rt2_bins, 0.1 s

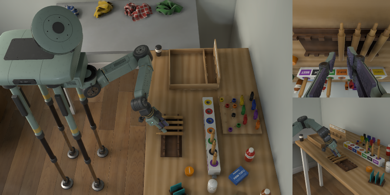R 660 -215 92, 49 0 -87, 1 100 0, 27. Base. Camera 718 -1300 1680, -8 63 -77, 100 4 -7

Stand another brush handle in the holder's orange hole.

0 130 129 124 128 128 128 197 128 128 128
